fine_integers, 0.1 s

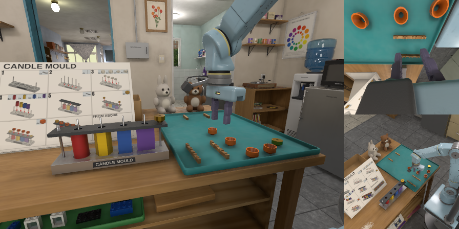R 394 89 105, 0 1 -100, -97 -23 0, 37. Base. Camera -26 321 232, 94 -23 -25, -24 -97 -1
39445,8930,10512,-24553,19466,70,3656,0,0,0

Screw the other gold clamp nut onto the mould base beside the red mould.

38561,3974,9012,-27309,15550,116,3656,-1,-14,0
